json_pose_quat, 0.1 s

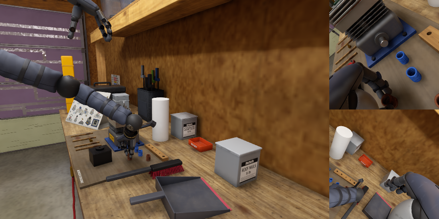R 435 72 574, 0 0 -100, 100 0 0, 96, tips 15 -12 123, 21 106 124, 4 106 125, -13 107 122, -28 104 102. L 603 183 48, 0 0 -100, -1 -100 0, 15, tips 15 -31 124, 24 -61 125, 6 -61 125, -10 -43 56, -22 -42 51. Base. Camera 290 -642 482, 52 82 -23, 85 -53 1
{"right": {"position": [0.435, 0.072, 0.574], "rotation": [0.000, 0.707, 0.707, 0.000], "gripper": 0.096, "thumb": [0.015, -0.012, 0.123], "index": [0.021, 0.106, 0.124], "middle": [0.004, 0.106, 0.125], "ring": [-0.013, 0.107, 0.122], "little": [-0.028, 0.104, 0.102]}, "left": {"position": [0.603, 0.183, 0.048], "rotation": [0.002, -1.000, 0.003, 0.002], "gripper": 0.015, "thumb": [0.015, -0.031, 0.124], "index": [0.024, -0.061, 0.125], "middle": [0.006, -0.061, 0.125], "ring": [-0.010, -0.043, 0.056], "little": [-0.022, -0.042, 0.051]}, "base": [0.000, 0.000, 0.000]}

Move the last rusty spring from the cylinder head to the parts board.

{"right": {"position": [0.435, 0.072, 0.573]}, "left": {"position": [0.604, 0.183, 0.043], "rotation": [0.002, -1.000, 0.004, 0.001], "gripper": 0.001, "thumb": [0.016, -0.038, 0.122], "index": [0.024, -0.056, 0.124], "middle": [0.006, -0.058, 0.124], "little": [-0.021, -0.042, 0.051]}}
